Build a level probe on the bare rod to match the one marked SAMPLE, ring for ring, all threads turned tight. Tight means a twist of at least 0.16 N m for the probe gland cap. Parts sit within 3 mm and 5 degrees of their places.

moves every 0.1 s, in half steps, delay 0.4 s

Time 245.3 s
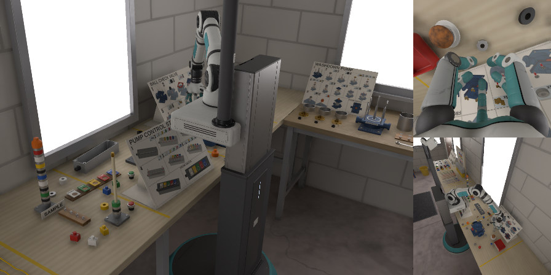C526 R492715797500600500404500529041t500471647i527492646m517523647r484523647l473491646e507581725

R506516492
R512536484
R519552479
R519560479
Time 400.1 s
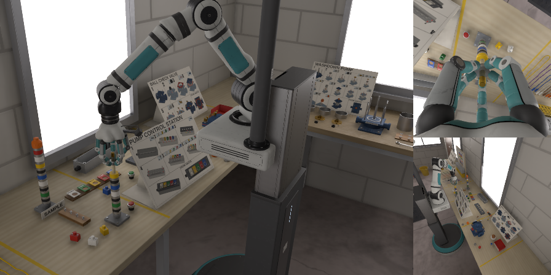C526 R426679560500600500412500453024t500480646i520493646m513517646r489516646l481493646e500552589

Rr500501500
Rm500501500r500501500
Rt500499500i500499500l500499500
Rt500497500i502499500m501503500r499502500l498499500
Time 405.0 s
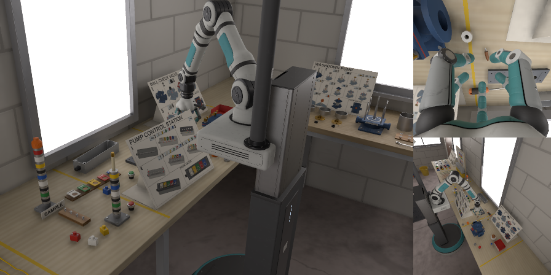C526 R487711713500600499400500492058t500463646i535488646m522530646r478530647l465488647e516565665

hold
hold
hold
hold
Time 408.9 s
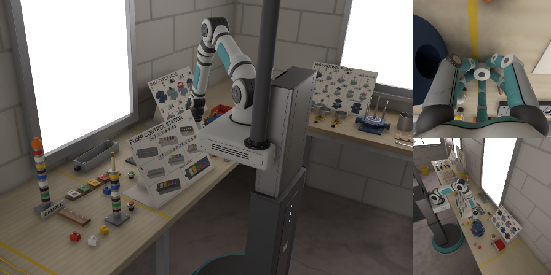C526 R496737713499600500400499491031t500476646i524492646m513519647r487519647l479493647e514581677

R502482497t500510496i487504494m491488493r507489493l515505493
R498456499t500516492i479507488m486482488r511484488l522507487
R483426499500498500500t500517492i477508487m486481487r512483487l523507486
R466410499500496500500
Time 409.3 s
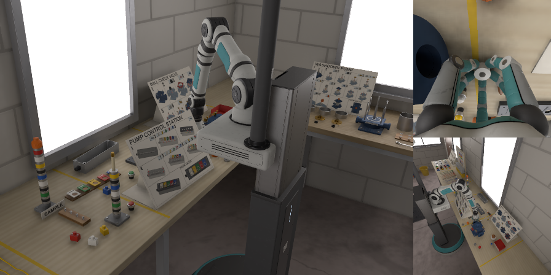C526 R495737713499600500400499491027t500476647i523493647m513518647r489516647l479493647e514581677

R454404497500494500500i478506488
R446404494500494500500r513484488
R445406486498494499500l522506487
R444410477498494499500
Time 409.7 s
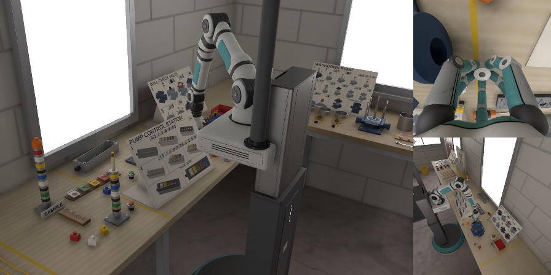C526 R493726713499600500400499490023t500478646i521494646m512517646r489514646l481494646e515571670

R445414467500494500500
R446418458500494500500
R446424448500492500500
R447430438499492502500
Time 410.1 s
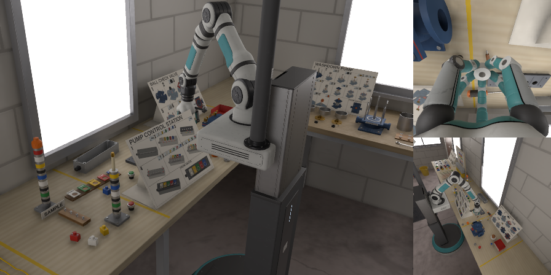C526 R481705711500600500401500486023t500478646i521494646m512517646r489514646l481494646e514560658

R448436430497494500500
R450444424498494499500t500516491m488481488l522505487
R454454416500494500500
R459460410499494502500
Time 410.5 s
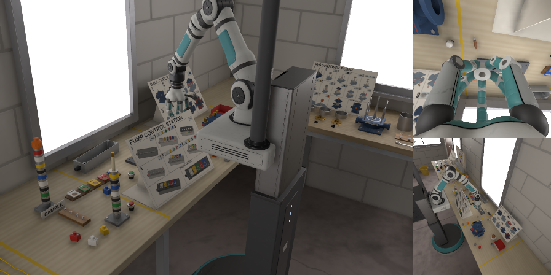C526 R469688701500600501402500480023t500478646i521494646m512517646r489514646l481494646e515551645

R461464407499492502500
R462468405499492502500
R464472403499494502500
R465474402497494500500
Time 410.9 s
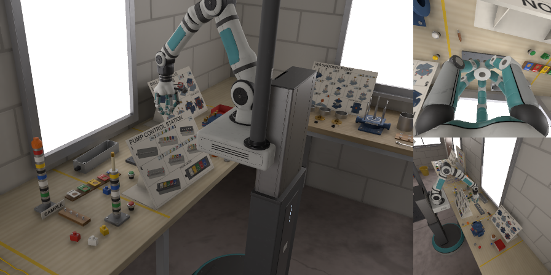C526 R458677684501600501403501476023t500479646i521494646m512516646r490514646l481494646e516546633

R466474403498494499500i478505487r513485488l523504487
R468476401500494500500
R469476400499494502500
R470476401497492500500
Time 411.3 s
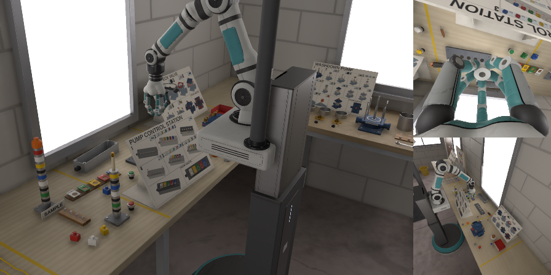C526 R449670662500600501404500471023t500479646i521494646m512516646r490514646l481494646e518542623

R472478402497492500500
R474480399499494502500
R478480397499494502500
R480482396497494500500
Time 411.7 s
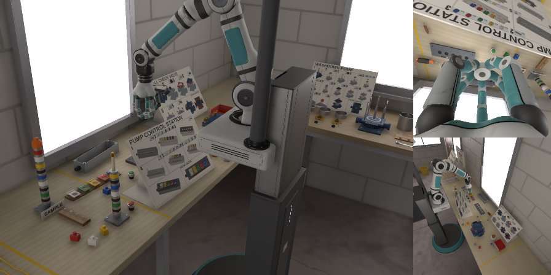C526 R442665640500600501406501466023t500479646i521493646m512516646r490514646l482494646e519541616

R481486397497494500500
R484488397500492500500
R484486397499492502500i477505487l523503487
R485488395497494500500
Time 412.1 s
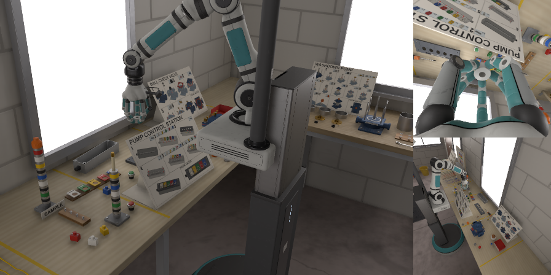C526 R436661618500600501408500462023t500479646i521493646m512516646r490514646l482494646e519541610

R485488395497494500500
R485488395500494500500
R486488398500494500500
R486488401497494500500
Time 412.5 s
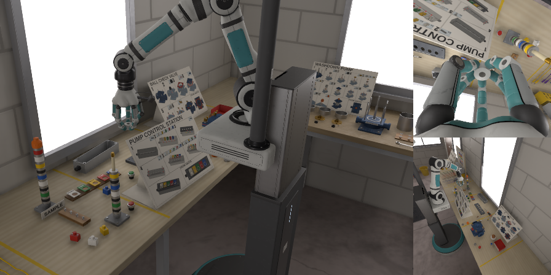C526 R431659595500600501410500457023t500478646i521493646m512516646r490514646l482494646e517542603

R489490416497496500500
R493490437
R497494465
hold
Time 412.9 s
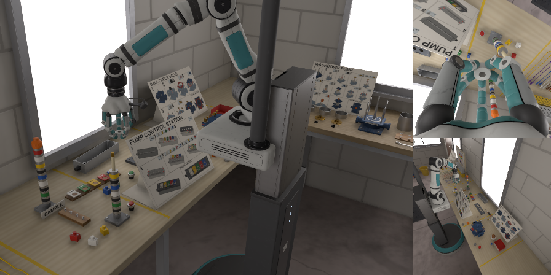C526 R428657572500600501412501453023t500478646i521493646m512516646r490514646l482494646e512544596

hold
hold
Rm487482488r513486489l523502487
hold
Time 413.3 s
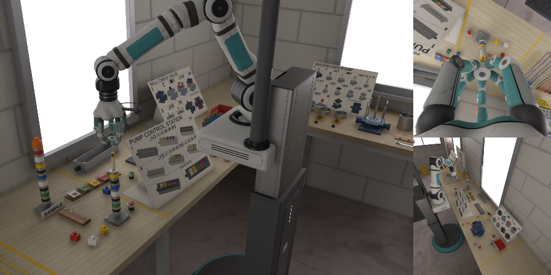C526 R426656560500600500412501452023t500478646i521493646m512516646r490514646l482494646e510546593

R503498502
hold
hold
R503498502
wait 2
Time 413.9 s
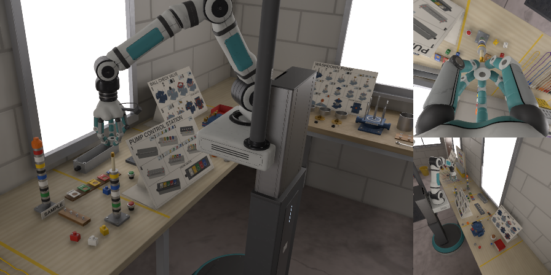C526 R426655560500600500412500452023t500478646i521493646m512516646r490514646l482494646e510546593

R502514501
R500530503
R500536503
R502532501
R502526501
R503518502
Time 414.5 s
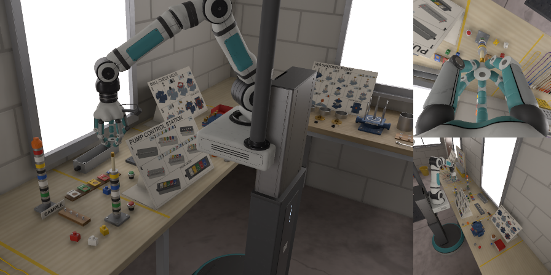C526 R426659560500600500412500452023t500478646i521493646m512516646r490514646l482494646e509546593

R503512502
R503510500t500517490i476504486m488482488
hold
hold
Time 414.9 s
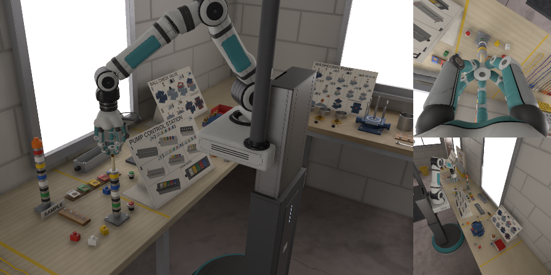C526 R425665561501600500412500452023t500478646i521493646m512516646r490514646l482494646e506548592

R503498502
hold
R502504501
R503532500
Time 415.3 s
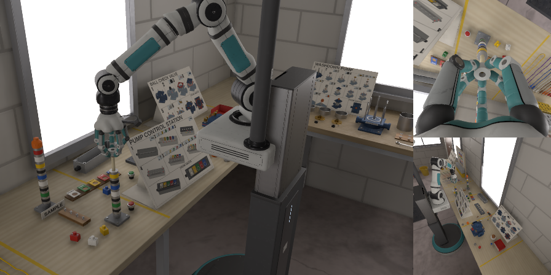C526 R425667560500600500412500452023t500479646i521493646m512516646r490514646l482494646e505548591

R503560500
R504566501
R504556501t500513493i482503490m491486491r510490492l517502491
R503534502t500504498i494501498m497495498r503496498l506500498
R504514501t500499500i501500500m500501500r500501500l499500500
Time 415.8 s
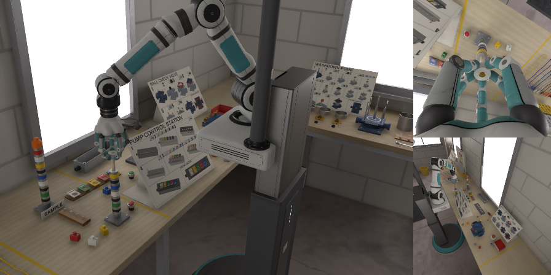C526 R425674560500600500412500452023t500478646i521493646m512516646r490514646l482494646e502551590

R507502501
R509498502m500500499r500501500
R507498501t500499499i500499499m501500499r500500499l500499499
Rt500497500i503498500m502501500r499501499l498498500
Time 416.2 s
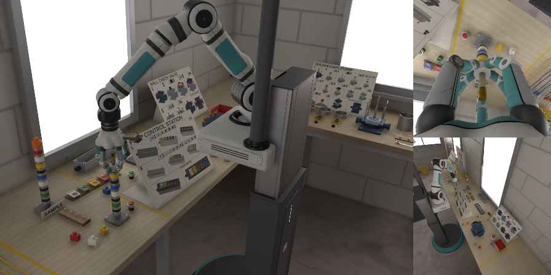C526 R425683560500600500412500452026t500477646i522493647m513517647r489515646l480494647e498554589

Rt500495500i505497500m504504499r496505499l494496499
Rt500496501m504505500r495507500l493496500
Ri502499500m502503500r495506500l495498500
Rr498503500l498500500
